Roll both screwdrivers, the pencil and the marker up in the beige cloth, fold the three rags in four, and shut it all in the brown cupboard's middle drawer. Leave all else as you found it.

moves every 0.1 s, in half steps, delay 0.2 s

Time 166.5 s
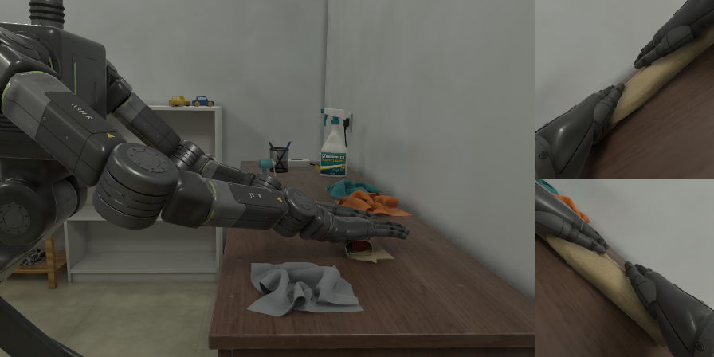C510 R557586466542589518582455536029t555604575i527643597m504653602r482645598l460623585e458533401 L549589502546588490412547509029t554396575i527356597m504347602r483355597l460377585e446548562

Rt500500501 Lt501500500
Lt502501500
Rt498500500
Rt497501500
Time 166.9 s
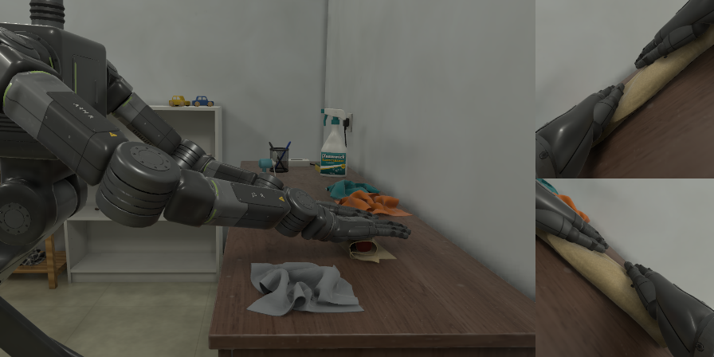C510 R557586466542589518582455536029t555604575i527643597m504653602r482645598l460623585e459533401 L549589503546588490412547508029t554396574i527356597m504347602r483355597l460377585e447547562

Rt500500499 Lt502501500
Rt502500499 Lt503501500
Rt503500499 Lt504501500
hold
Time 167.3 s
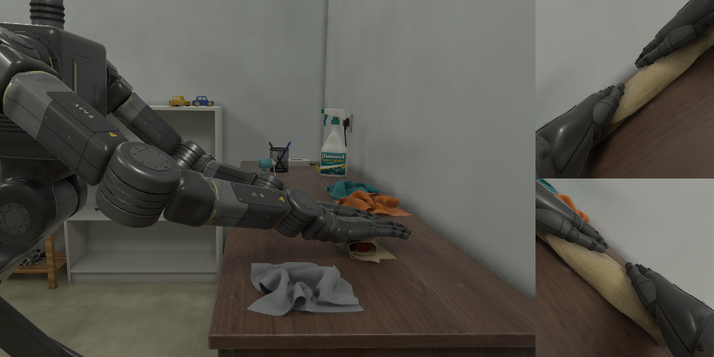C510 R557586466542589518582455536029t554604574i527643597m504653602r482645598l460623585e459532401 L549589503546588489412547508030t556396574i527356597m504347602r483355597l460377585e447547562

Rt502499500 Lt500500501
Rt502499500
Rt500499500 Lt498499501
Lt499500500
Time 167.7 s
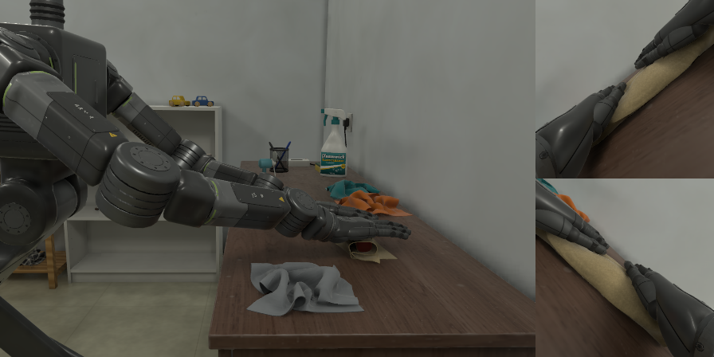C510 R557586466542589518582455536030t557604574i527643597m504653602r482645598l460623585e459533401 L549589503546588490412547508030t557397575i527356597m504347602r483355597l460377585e447547562

Rt499500501 Lt501500500
Lt498499500
Lt499500500
Lt498499501
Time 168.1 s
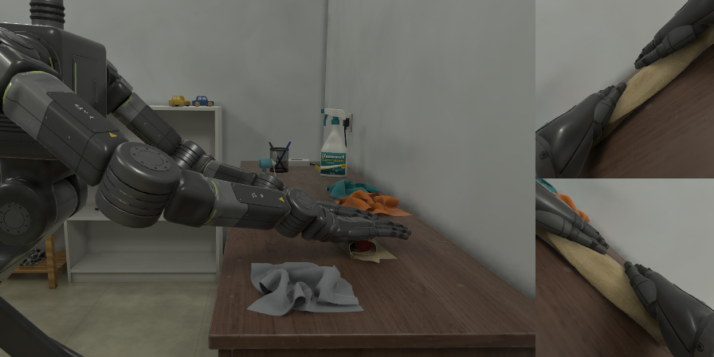C510 R557586466542589518582455536030t556603575i527643597m504653602r482645598l460623585e459533401 L549589503546588490412547508030t557397574i527356597m504347602r483355597l460377585e447548562

hold
Rt499501500
hold
R498494501 L496502501
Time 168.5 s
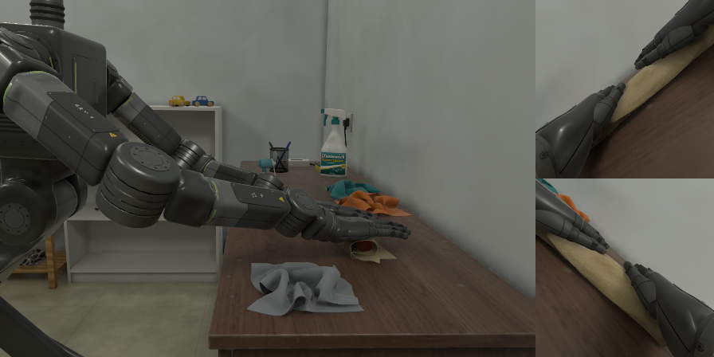C510 R557586466542589518582455536030t556604575i527643597m504653602r482645598l460623585e459533401 L549589503546588490412547508030t555396575i527356597m504347602r483355597l460377585e447547562

R498486501501502502500t499500500 L496494501502500501500
R498470499499502504500t499501500 L496476501503498503500
R496452499499504504500t500501500 L494458502504498505500
R488442495498504507500t501500500 L488440501505498509500
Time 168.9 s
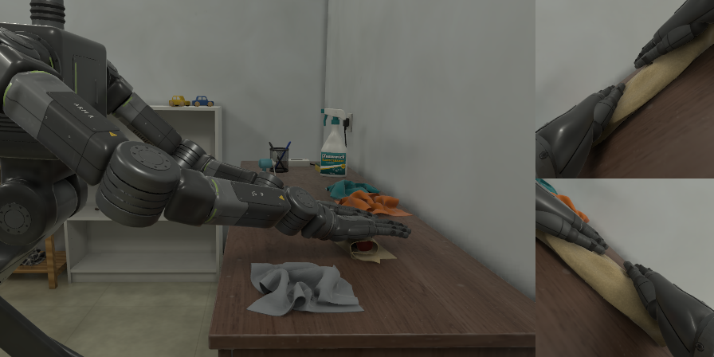C510 R557583466540590517583456535029t556604575i527643597m504653602r482645598l460623585e459531400 L549587503544589491411545508030t555396575i527356597m504347602r483355597l460377585e447547562

R477440492497506511500t501500500 L478438504506498513500
R466444485494508514500t499501500 L466440506504498515500e517470529
R455452480494508516500 L456446506503498518500
R447458476495508518500t501500500e495456460 L451450510504498520500
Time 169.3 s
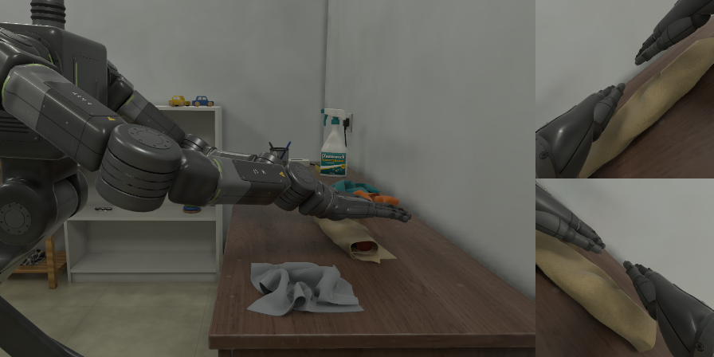C510 R554573464536592514586462533030t557604574i527643597m504653602r482645598l460623585e460523394 L545577503538592494408539508030t555396575i527356597m504347602r483355597l460377585e450542567

R444460472495508518500t499500500 L448452509504496520500
R444460472493510519500 L448452509506496519500
R444462472493510519500 L448454509506496519500
R449464475495508518500 L452456507503498518500
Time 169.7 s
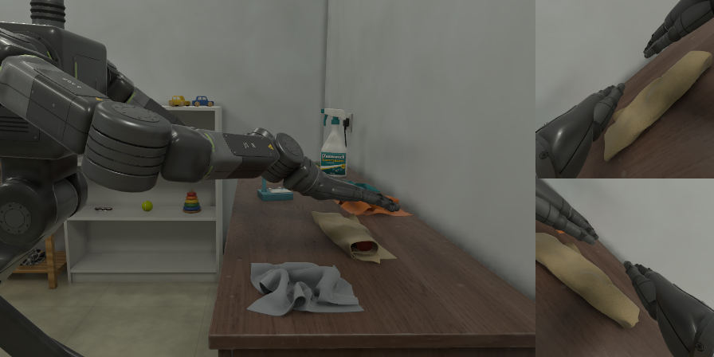C510 R542565458524597508593475528029t556604574i527643597m504653602r482645598l460623585e459516386 L534567505525597498403525507030t555396575i527356597m504347602r483355597l460377585e451538571

R454466478496506516500 L456460506502498516500
R464474483498506513500 L466470506503498512500
R476480488496504509500 L478480504502498508500
L488490503
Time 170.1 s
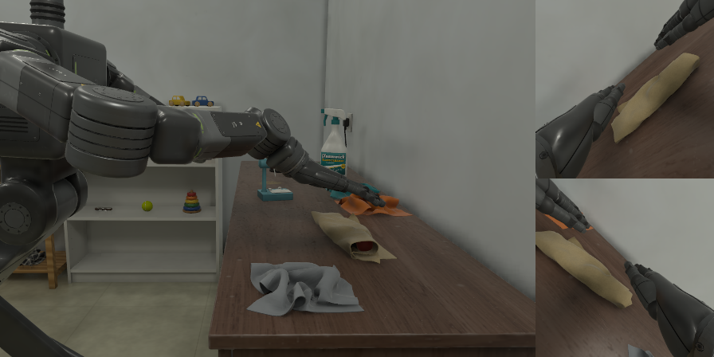C510 R534560454516599505596484524029t556604574i527643597m504653602r482645598l460623585e456511381 L527561506517599500402517506030t555396575i527356597m504347602r483355597l460377585e452535573

R496494499 L495494504501500502500
hold
hold
hold
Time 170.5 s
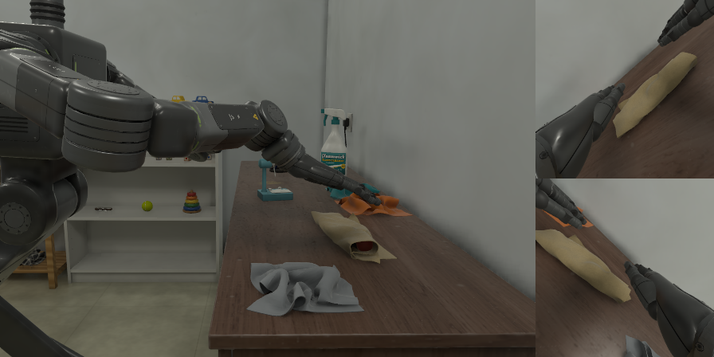C510 R533559453513599504596486524029t556604574i527643597m504653602r482645598l460623585e456510381 L526560507515599500401514505030t555396575i527356597m504347602r483355597l460377585e453535573

R503502503501500498500 L503502497499500498500
R509506508503498495500 L507508496499502496500
R517516516504496491500 L516518491497502490500
R525524522504494486500 L524526491496502487500
R535532529505492482500 L534536486494504481500
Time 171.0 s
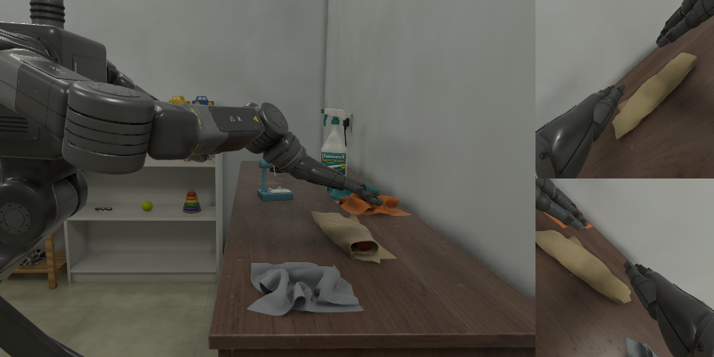C510 R534560454516599505595483525029t556604574i527643597m504653602r482645598l460623585e457512382 L527561506517599500402517506030t555396575i527356597m504347602r483355597l460377585e452536573

R540534532505492480500 L537540483494504479500
R543536533506490477500e509534531 L539542483493504477500
R540536532506490477500 L539542483493504477500
R542538532506490477500 L539542483493504477500e493520481
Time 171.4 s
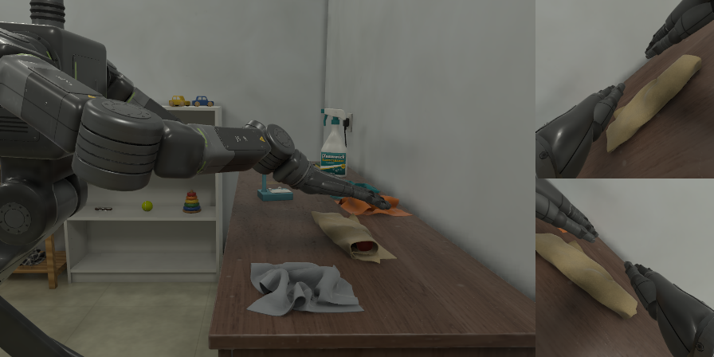C510 R544568461529595510590469530029t556604574i527643597m504653602r482645598l460623585e458518387 L536570502531595495405532508030t555396575i527356597m504347602r483355597l460377585e450540570

R542538532508492477500 L538544481494504479500
R539542528507492479500 L537544485494504481500
R531546522506492484500 L530548489495502483500
R521548515 L519550494497502488500
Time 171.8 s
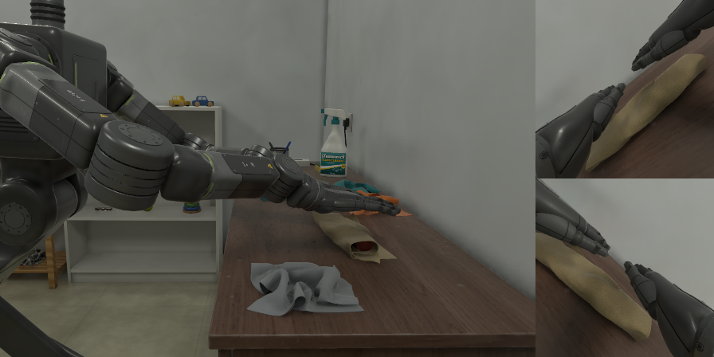C510 R552575466540590516584457533029t556604574i527643597m504653602r482645598l460623585e459527394 L544577499542590491410543509030t555396575i527356597m504347602r483355597l460377585e449544566

R512546507 L512548497
R505534503499500498500 L506536500
R502522501 L502520501
L500508500
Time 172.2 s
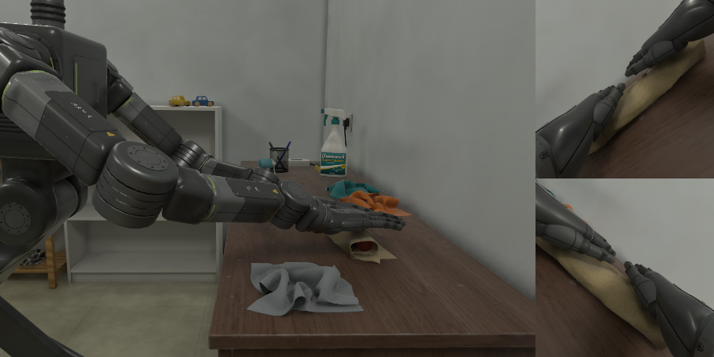C510 R555584468543588518582453534029t556604574i527643597m504653602r482645598l460623585e458533400 L547587498546588489412547509030t555396575i527356597m504347602r483355597l460377585e447548561

hold
hold
R498498501
hold
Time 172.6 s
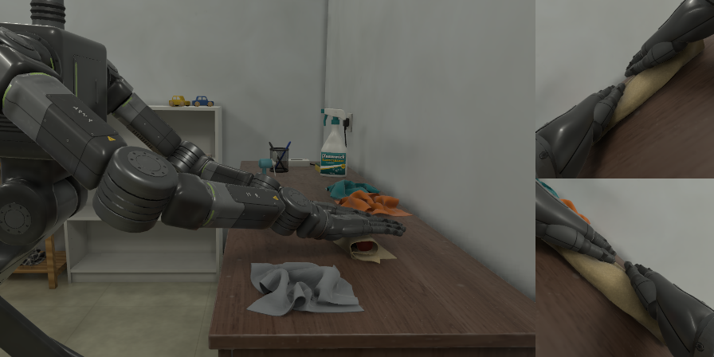C510 R555585468543588518581453534029t556604574i527643597m504653602r482645598l460623585e458534401 L547588498547588489412547509030t555396575i527356597m504347602r483355597l460377585e446548560

L498500501
R498500501 L498502501
R498502501 L498504501
R498502501 L498504501
R498500501 L498506501
R498500501 L498506501
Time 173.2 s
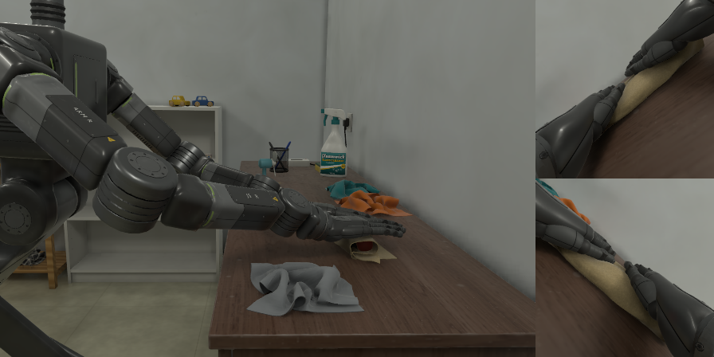C510 R555586468543588518581453534029t556604574i527643597m504653602r482645598l460623585e457535401 L547589498547588489412548509030t555396575i527356597m504347602r483355597l460377585e446549560

R498502501 L498508501t501500499
hold
R499502502
Lt501501501
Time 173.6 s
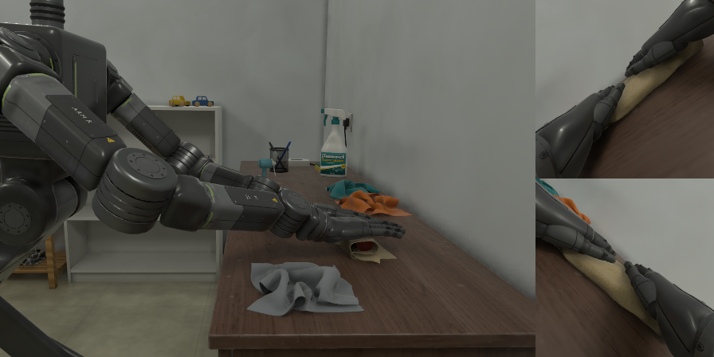C510 R555586468543588518581453534029t556604574i527643597m504653602r482645598l460623585e457535401 L547589498547588489413548509029t555395573i527356597m504347602r483355597l460377585e446549559

R500502500
R499502498
L498508501
hold
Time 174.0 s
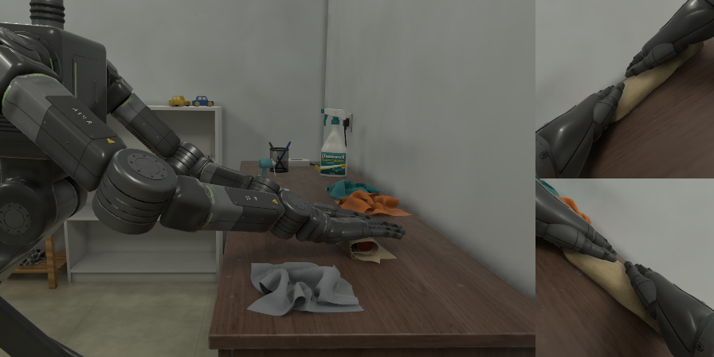C510 R555587468543588518581453534029t556604574i527643597m504653602r482645598l460623585e457535402 L547589498547588488413548509029t555395574i527356597m504347602r483355597l460377585e446549559

Rt500500501 Lt501501502
hold
hold
hold
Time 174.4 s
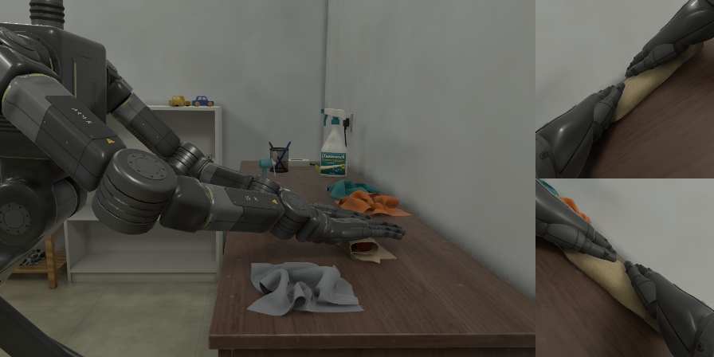C510 R555587469543588518581453534029t556604574i527643597m504653602r482645598l460623585e457535402 L547589498547588488413548509030t556396574i527356597m504347602r483355597l460377585e446549559

Rt500499501 L497508505t498500501
Lt497500501
R498502499t499500501 L495508504
R494502500 L492506502
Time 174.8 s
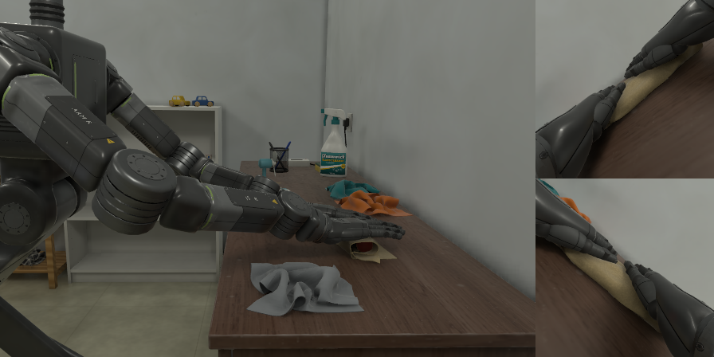C510 R555587468543588518581453534029t556604574i527643597m504653602r482645598l460623585e457535402 L547589497547588489413548509030t556396574i527356597m504347602r483355597l460377585e446549559

R487504499 L487506504t498500501
R484502496t499499502 L484506502t500501501
R480502495t501499502 L480506502t500501501
R478504496t500499502 L479506500t502502501
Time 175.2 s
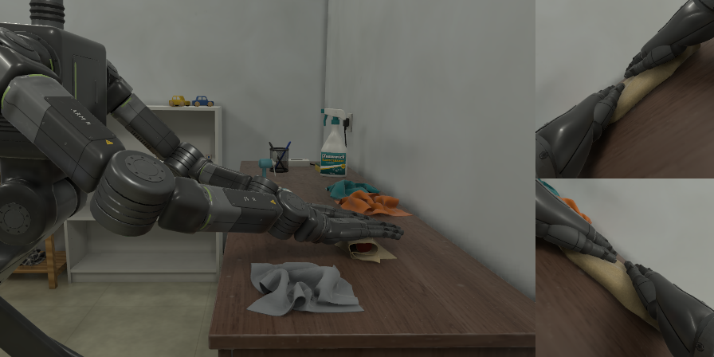C510 R554587468543588518581453534029t555604574i527643597m504653602r482645598l460623585e456536401 L546589497547588489413548509029t553396574i527356597m504347602r483355597l460377585e445549560

R476504495 L477506498t502501501
R477504494t498500501 L477506498t505502501
R476506495 L477506498t503502501
R476506495t501498502 L479506498
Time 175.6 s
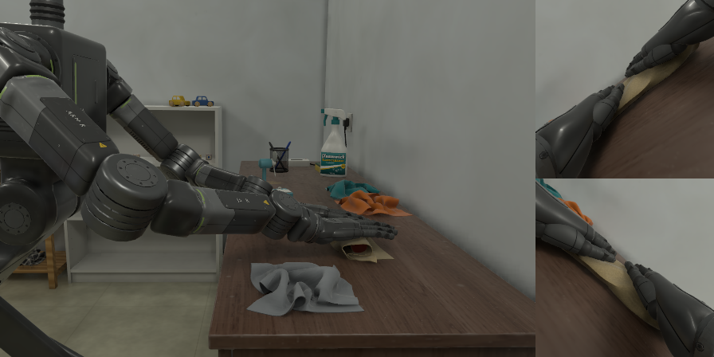C510 R550586468543588518581453534028t554605574i527643597m504653602r482645598l460623585e454537398 L542589497547588488413548509030t555396574i527356597m504347602r483355597l460377585e443551561

R476506495t503497502 L477506498t502502502
R478508496t504497502 L477506498t506503502
R479508498t504498502 L479506498t502501502
R479506498t504498502 L479506498
